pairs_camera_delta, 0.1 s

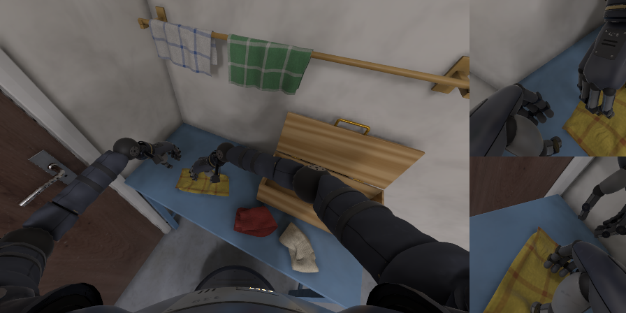R -139 101 794, -2 61 79, -99 -13 8, 54, tips 15 12 124, 21 81 125, 4 82 126, -13 82 122, -28 83 109. L -261 24 763, 10 61 79, -45 73 -51, 30, tips 15 -24 124, 21 -69 125, 4 -69 125, -13 -70 122, -28 -71 109. Base. Head 0 52. Camera 719, 0 -61 -79

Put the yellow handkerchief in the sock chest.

R: position x=+1 y=+1 z=+1 grip=-1 thumb thumb_x=+0 thumb_y=+0 thumb_z=+0 index index_x=+0 index_y=+0 index_z=+0 middle middle_x=+0 middle_y=+0 middle_z=+0 ring ring_x=+0 ring_y=+0 ring_z=+0 little little_x=+0 little_y=+0 little_z=+0 | L: position x=+0 y=+0 z=+0 index index_x=+0 index_y=+0 index_z=+0 middle middle_x=+0 middle_y=+0 middle_z=+0 ring ring_x=+0 ring_y=+0 ring_z=+0 little little_x=+0 little_y=+0 little_z=+0 | base forward=+0 left=+0 turn_left=+0.0
